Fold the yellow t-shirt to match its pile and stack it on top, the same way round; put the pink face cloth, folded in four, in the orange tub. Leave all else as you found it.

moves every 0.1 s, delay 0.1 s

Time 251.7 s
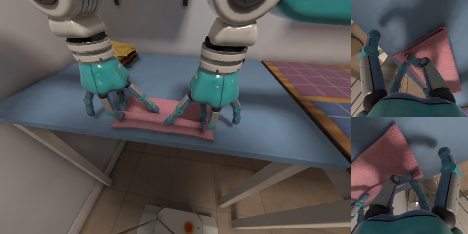C547 R513553294500600500504500400000t500495623i575500622m500509621r417500619e584498281 L463552303500600500496500600000t500505623i575500622m500492621r415500618e395473306 E509546

Le500501500
R500499499 L500499500
hold
Ri501500500m500471477r497500498 L500499499
R500499497t500514488i505500498m500480485r496500498 L500499497t500486488i506500498m500520485r497500498
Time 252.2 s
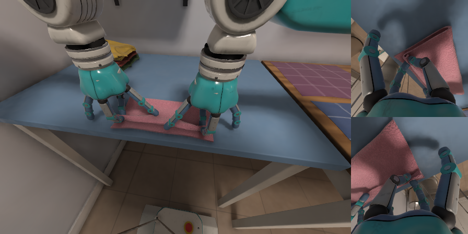C547 R513553293500600500504500400000t500495623i575500622m500509621r417500619e584498280 L463553303500600500496500600000t500505623i575500622m500492621r415500618e395473306 E509546

R499499495t500494497i512500494m500500497r491500493 L499499495t500505497i514500492m500499497r496500497
R499499494t500483500i516500491m500516502r492500494 L499499494t500518500i515500491m500483502r491500493
R499499494t500479500m500520503r489500491 L499499494t500520501m500480503
R499499495t500481501i511500492m500519503 L499499495t500519501i510500492m500480503r492500494
R499499495t500491500m500509501 L499499495t500508500i507500494m500491501r494500495
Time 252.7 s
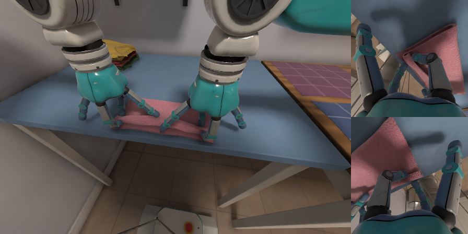C547 R513553291500600500504500400030t500478623i591500613m500521622r407500612e584499280 L463553300500600500496500600031t500523623i590500613m500479623r409500613e395474306 E509546

R499499494t500498500i504500496 L499499495t500502500r497500497
R499499494 L499499494t500499500r497500497
R499499495 L499499494
R499499495 L499499494t500499500
R499499494i502500498 L499499495
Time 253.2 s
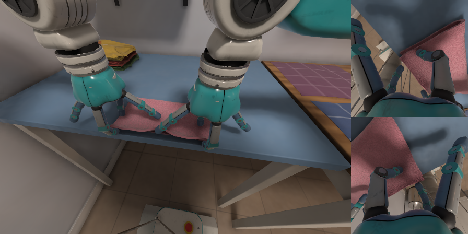C547 R512554289500600500504500400041t500473623i593500611m500527623r404500608e584500280 L462553298500600500496500600041t500527623i596500608m500473623r405500609e395474305 E509546

R499499494i502500498 L499499495
R499499494i502500498 L499499494
R499499495i502500498 L499498494
R499498495i502500498 L499498495
R499498495i502500498 L499499495
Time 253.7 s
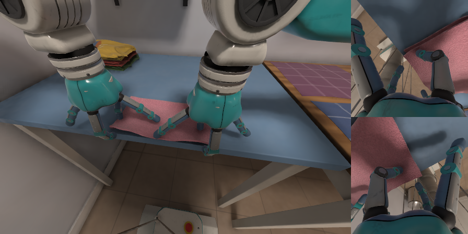C547 R512554286500600500504500400041t500473623i591500613m500527623r404500608e584500280 L462553295500600500496500600040t500526623i596500608m500473623r404500608e394474305 E509546

R500499496
hold
Ri504500497
hold
R500498500 L500497499t500505500m500496500
